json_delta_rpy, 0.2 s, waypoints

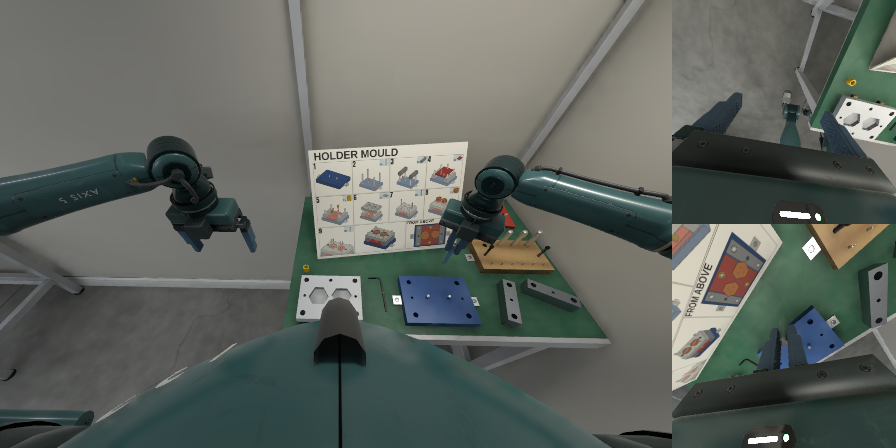R 438 -283 111, 0 0 -100, -51 -86 0, 11. L 400 247 161, 0 0 -100, 0 -100 0, 110. Base. Camera 108 1 556, 67 1 -74, 1 -100 0

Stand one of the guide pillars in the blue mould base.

{"right": {"position": {"x": -22.5, "y": 44.7, "z": -3.0}, "rotation": {"roll": 0.2, "pitch": 0.2, "yaw": 0.1}, "grip": 0.00}, "left": {"position": {"x": 0.0, "y": 0.1, "z": -0.1}}}
